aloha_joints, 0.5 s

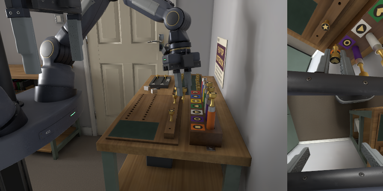R joints -23 2 -16 101 -20 80 11, 377 -252 1091, 0 0 -100, 0 100 0, 110. L joints -11 44 3 79 -14 53 -38, 576 79 938, 12 -20 -97, 85 53 0, 19. Torso joints 499. Base. Camera 589 -552 1136, -21 92 -32, 98 21 -3
[-0.190, 0.772, 0.046, 1.372, -0.250, 0.919, -0.671, 0.18, -0.402, 0.043, -0.274, 1.759, -0.342, 1.399, 0.199, 1.00, 0.499, 0.000, 0.000, 0.000]

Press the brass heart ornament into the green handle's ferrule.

[-0.244, 0.758, -0.136, 1.236, -0.212, 0.974, -0.221, 0.09, -0.403, 0.043, -0.274, 1.759, -0.342, 1.398, 0.199, 1.00, 0.499, 0.000, 0.000, 0.000]
